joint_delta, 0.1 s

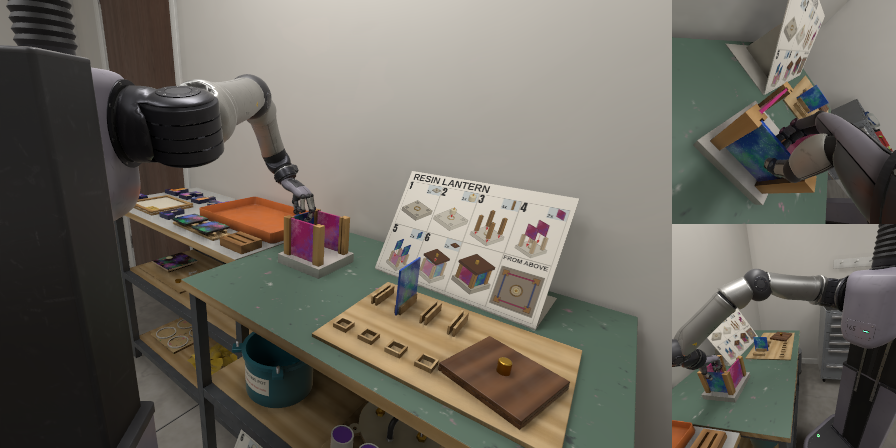R joints 106 10 4 52 140 81 -42, 540 -319 126, -3 -3 -100, -63 -77 5, 22, tips 13 22 104, 19 57 105, 5 57 105, -9 34 56. Torso joints 827. Base. Camera -489 -350 438, 95 -6 -31, -5 -100 4

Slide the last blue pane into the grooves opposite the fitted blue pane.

R569516491575487493502501t500500500i500500500m500500500r500500500 B500500500
